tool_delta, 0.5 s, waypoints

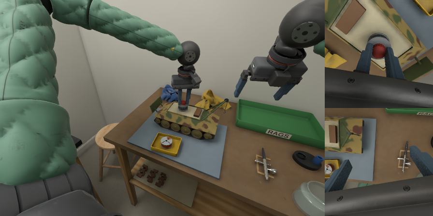R 301 213 396, 6 94 34, 99 0 -16, 110. L 95 331 550, 0 100 0, -100 0 -9, 24. Camera 476, 0 55 83, 100 0 0

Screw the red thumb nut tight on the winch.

R500500500 L499499500500500627476
